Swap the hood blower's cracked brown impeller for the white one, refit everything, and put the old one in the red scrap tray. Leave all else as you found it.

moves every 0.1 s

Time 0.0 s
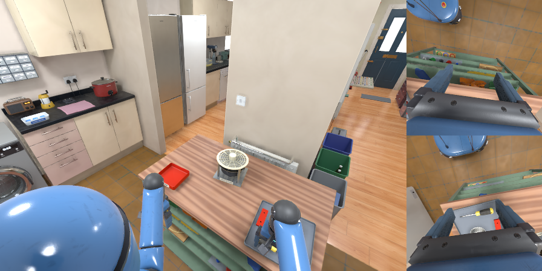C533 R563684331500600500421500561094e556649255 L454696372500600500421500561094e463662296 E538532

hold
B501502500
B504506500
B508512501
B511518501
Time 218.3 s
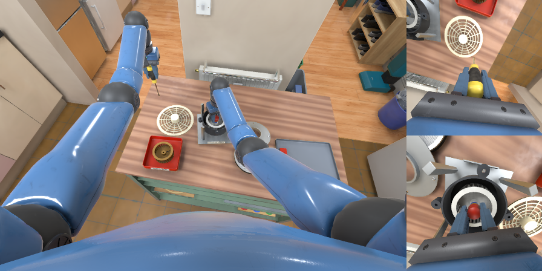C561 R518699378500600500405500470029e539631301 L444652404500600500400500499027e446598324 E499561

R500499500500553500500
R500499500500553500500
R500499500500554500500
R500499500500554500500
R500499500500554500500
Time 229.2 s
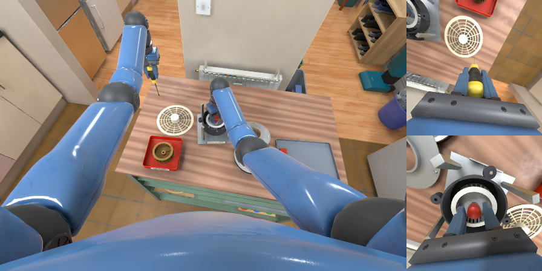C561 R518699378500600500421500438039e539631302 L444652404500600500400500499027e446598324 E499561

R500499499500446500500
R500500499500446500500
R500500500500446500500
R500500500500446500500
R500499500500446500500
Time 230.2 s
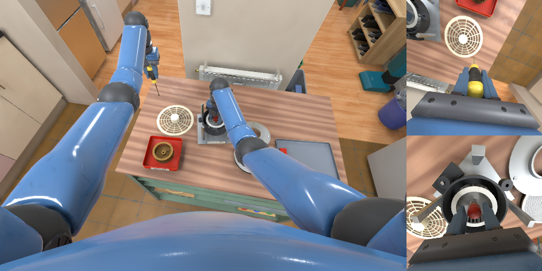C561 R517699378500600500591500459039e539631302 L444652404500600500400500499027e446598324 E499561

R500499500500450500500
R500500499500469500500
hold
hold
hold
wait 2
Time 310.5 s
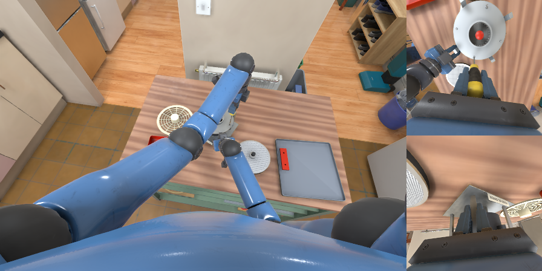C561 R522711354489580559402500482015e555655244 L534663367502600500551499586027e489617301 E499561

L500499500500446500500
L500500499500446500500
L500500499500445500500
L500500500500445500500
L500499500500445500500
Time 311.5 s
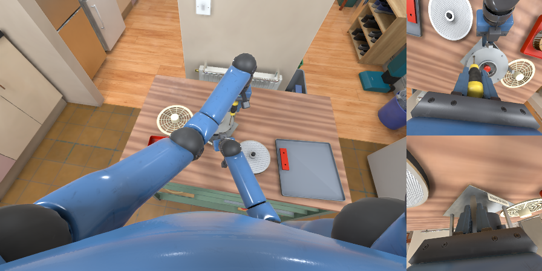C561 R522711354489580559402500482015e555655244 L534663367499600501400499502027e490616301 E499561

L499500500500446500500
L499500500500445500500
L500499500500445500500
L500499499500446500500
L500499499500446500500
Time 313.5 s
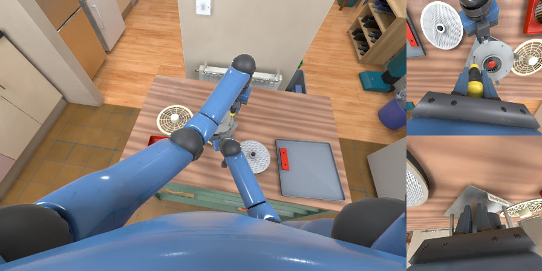C561 R522711354489580559402500482015e555655245 L534664367500600502411499546027e489617301 E499561

L500502500500556500500
L500502500500556500500
L500502499501556500500
L500502499501556500500
L500502500500556500500
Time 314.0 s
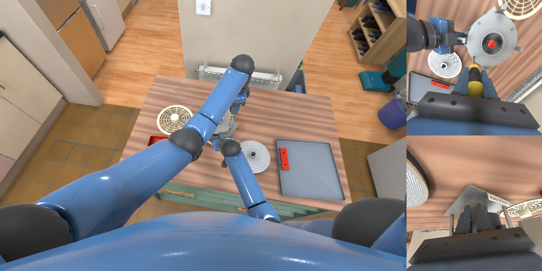C561 R522711355489580559402500482015e554655245 L534664367502600501485499599027e489618301 E499561

L500502500500556500500
L500501500500556500500
L500501500500556500500
L500501499500556500500
L500501499500551500500
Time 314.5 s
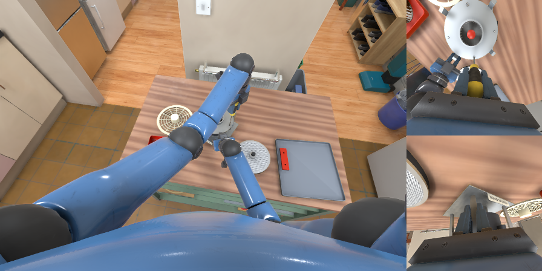C561 R522711354489580559402500482015e555655244 L534664367501600499585499553027e489616301 E499561

L500501499500532500500
hold
hold
L500501500
hold
L500499500500497500500
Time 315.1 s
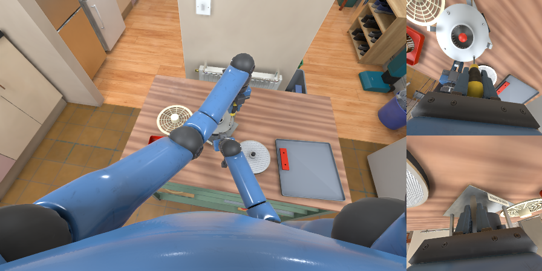C561 R522711354489580559402500482015e555655245 L534664367501600499596499527027e489616302 E499561

L500497500500491500500
L500497500500473500500
L500498500500454500500
L500499500500447500500
L500499500500446500500
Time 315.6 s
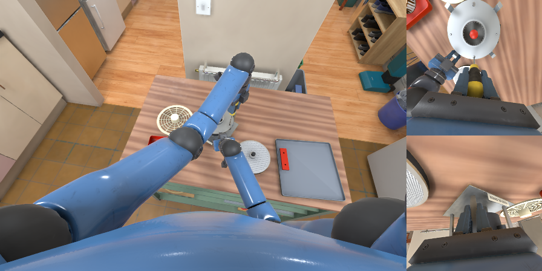C561 R522711354489580559402500482015e555655244 L534663367502600500563499577027e489617301 E499561

L500500500500445500500
L500500500500445500500
L500500500500446500500
L500500499500445500500
L500499499500445500500
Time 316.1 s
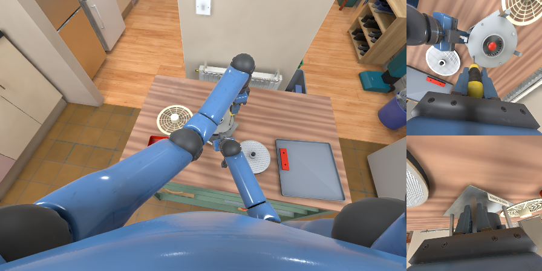C561 R522711354489580559402500482015e555655244 L534663367501600501475499597027e489617301 E499561

L500499500500446500500
L500499500500445500500
L500500500500445500500
L500500500500446500500
L500499500500445500500
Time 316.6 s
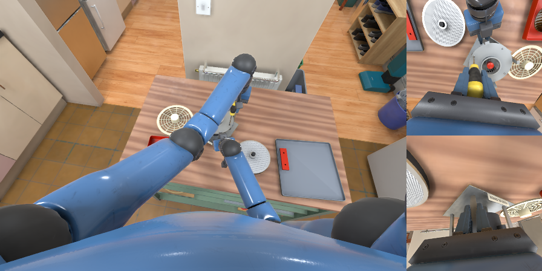C561 R522711354489580559402500482015e554655244 L534663367499600502401499517027e490617301 E499561

L500499499500445500500
L500500499500445500500
L500500500500446500500
L499499500500445500500
L499499499500445500500
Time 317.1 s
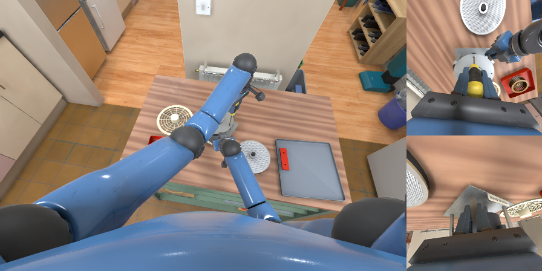C561 R522711354489580559402500482015e554655244 L534663367498600500437499423027e490615301 E499561

L500499499500445500500
L501499500500445500500
L500500500500448500500
L500502500500463500500
L500504499500482500500
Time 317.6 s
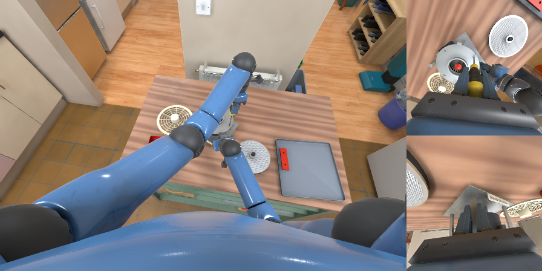C561 R522711354489580559402500482015e554655244 L534664367499600498525499403027e490615302 E499561

L500503499500511500500
L500502499500537500500
L500502499500548500500
L500502500500550500500
L500502500500551500500
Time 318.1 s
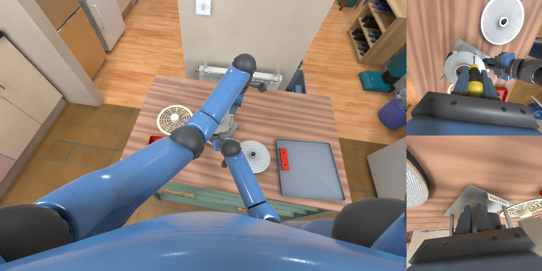C561 R522711355489580559402500482015e554655245 L534664367499600500466499406027e490616302 E499561

L500502500500551500500
L500502500500551501500
L500502500500551501500
L500502500500551500500
L499502500500551500500
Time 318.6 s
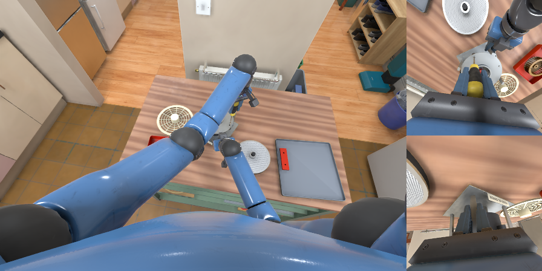C561 R522711355489580559402500482015e554655245 L534664367499600501404499473027e490616301 E499561

L500502500500551500500
L500502500500550500500
L500501500500550500500
L500501500500551500500
L500501500500551500500
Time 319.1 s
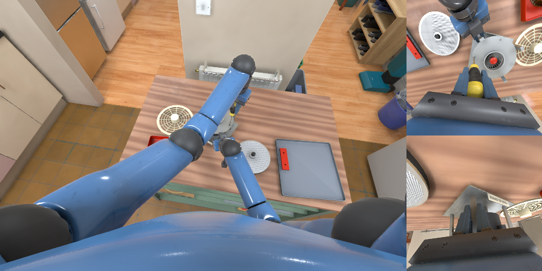C561 R522711354489580559402500482015e555655245 L534664367500600502416499555027e489617301 E499561

L500501500500550500500
L500501500500550500500
L500501499501547500500
L500501499501530500500
hold
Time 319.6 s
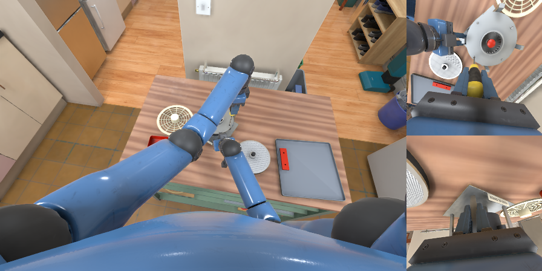C561 R522711354489580559402500482015e555655245 L534664367502600501491499600027e489618301 E499561

hold
hold
L500501500500517500500
L500501500500533500500
L501501500500539500500
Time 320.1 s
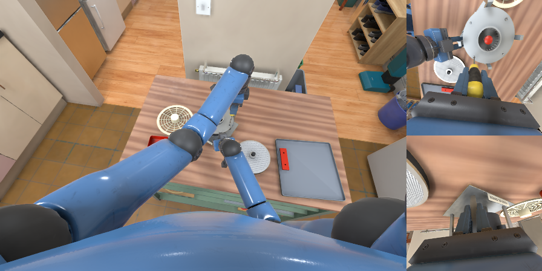C561 R522711354489580559402500482015e555655245 L534664367502600501516499599027e489618301 E499561

L501501500500537500500
L500501500500523500500
L500501500500510500500
hold
hold
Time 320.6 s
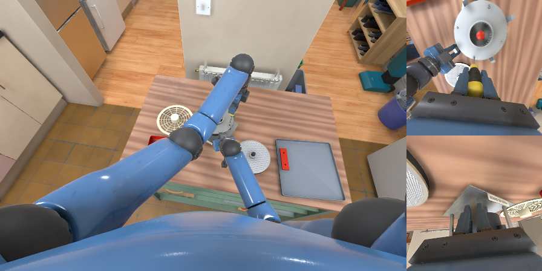C561 R522711354489580559402500482015e555655245 L534664367502600500548499588027e489617301 E499561

L500501500500513500500
L500501500500522500500
L500501500500517500500
hold
hold
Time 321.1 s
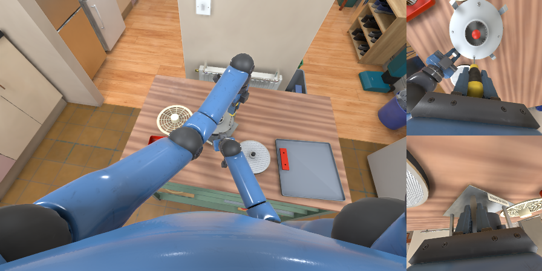C561 R522711354489580559402500482015e555655245 L534664367502600499564499577027e489617301 E499561

L500501499500499500500
L500500499500496500500
L500496500
L500492500500495500500
L500493500500478500500
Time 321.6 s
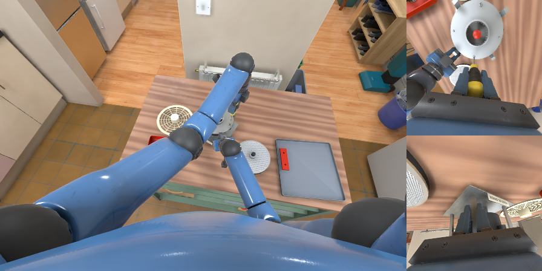C561 R522711354489580559402500482015e555655244 L534663367502600500559499580027e489617301 E499561

L500497500500459500500
L500500500500451500500
L500500500500453500500
L501499500500471500500
L501499500500490500500
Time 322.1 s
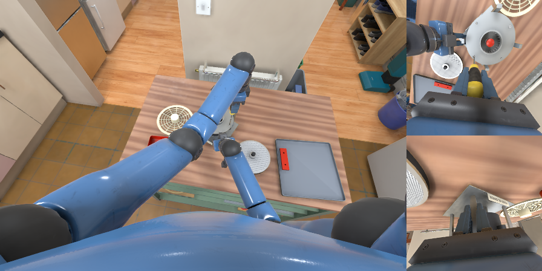C561 R522711354489580559402500482015e555655244 L534662367502600501491499600027e489617301 E499561

hold
hold
R500500500500499500525
hold
hold
hold
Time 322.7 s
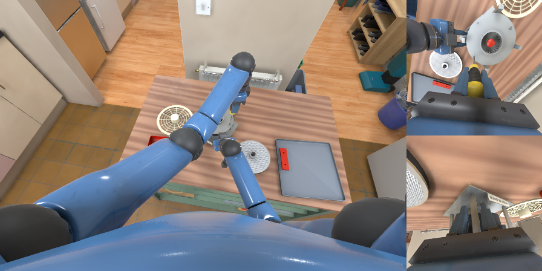C561 R522711354489580559402500481037e554655244 L534662367502600501488499599027e489617301 E499561

hold
hold
hold
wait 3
R501494496
R502484488
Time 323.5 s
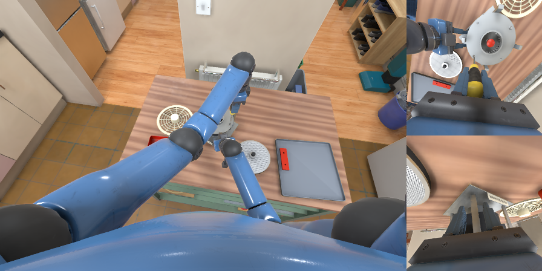C561 R522709353489580559402500481040e555655243 L534662367502600501488499599027e489617301 E499561

R503479485500503503500
R503482486498509506500
R503484488497512509500
R503485489497514511500
R504486491497515511510
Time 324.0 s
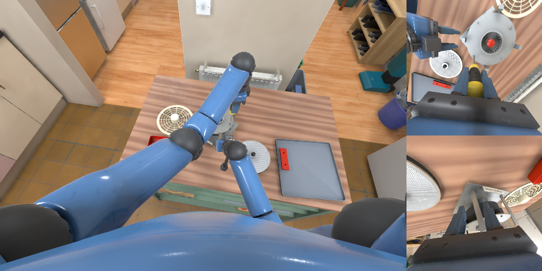C561 R524699346488580558401485501040e557655237 L534662367502600501488499599027e489617301 E499561

R504486491497514511500
R504485493497514511500
R505485496497514511500
R505485499497514511500
R506485500497514511500
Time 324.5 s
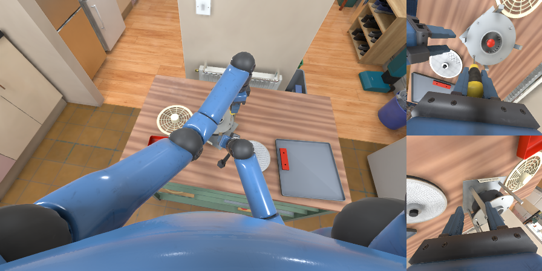C561 R526692344487581557409467526050e558655234 L534662367502600501488499599027e489617301 E499561

R507485500497514512500
R508485499497514512500
R510485499497514511500
R511485499497513511500
R512485499497513512500
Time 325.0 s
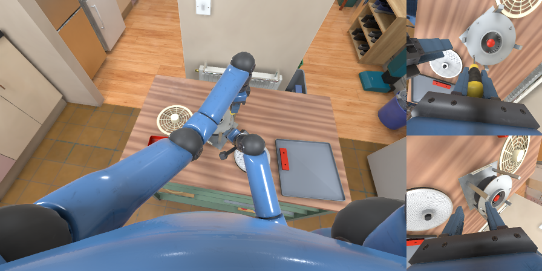C561 R532682343483581556431449552050e557655234 L534662367502600501488499599027e489617301 E499561

R513485499497514512500
R514486499497514511500
R514486499497514511500
R515486499498513512500
R517487499498513512500
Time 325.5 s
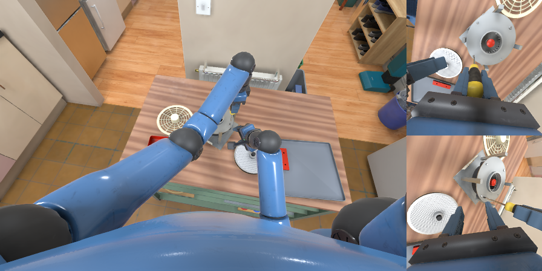C561 R540675343479580557460440570050e556655234 L534662367502600501488499599027e489617301 E499561

R518487498497514512500
R518487497497514512500
R518487496497513512500 L502493498499498498500
R518488495497513512500 L505482497497496494500
R518488495498513512500 L512478495494495490500
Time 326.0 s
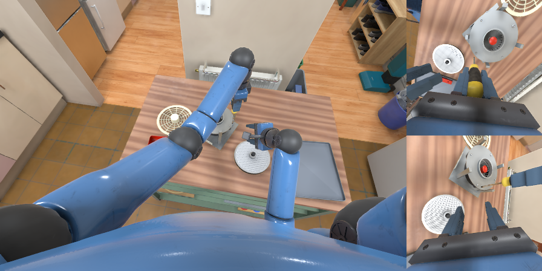C561 R550668341475578558495439579050e554655234 L536657366508600498484503599027e488617301 E499561

R518488494498513512500 L521482491492493488500
R519488496497513513500 L527489488491491487500
R519488499497513513500 L529494487490491487500
R520488502497513512500 L529498487490491487500
R520488504497512512500 L529500488490490487500
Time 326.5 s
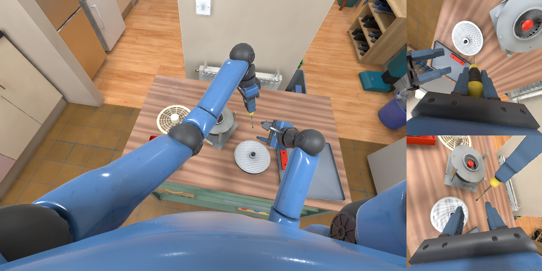C561 R560662340472575560526445580050e554655237 L549653360530594486473523593027e489614303 E499561

R520488504497512513500 L528502488489490488500
R521487504497513513500 L527502488488491489500
R521487504497513513500 L526501488488491489500
R521486504497512513500 L526501488488490490500
R521486503497512512500 L525501489487491491500
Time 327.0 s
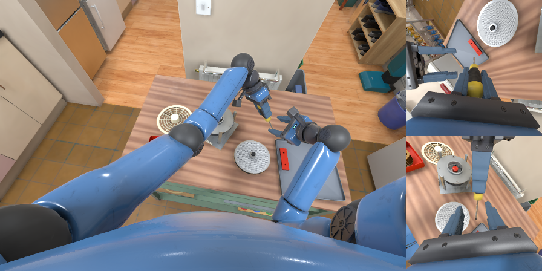C561 R573654342468570564559462571050e557655245 L566654353555579473463552577027e490614303 E499561

R519485501497511511500 L524499490487492491500
R514488500498508509500 L517498493491493493500
L508499496
R500499500 L501499498499499499500
hold
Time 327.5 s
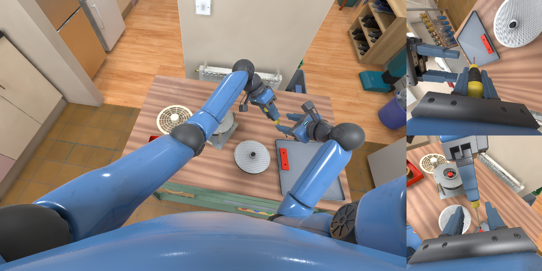C561 R578650342467568565569470566050e560655249 L572654350563571469462563568027e490614303 E499561

hold
hold
R498507507
R496514513
R494515514 L500500500
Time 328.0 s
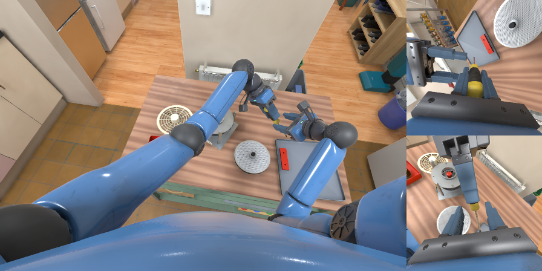C561 R576654346467569565569470566050e560655249 L572654350563571469462563568027e490614303 E499561

R494513512501500500500
R495511510
R496508508
R497504504
R499501501
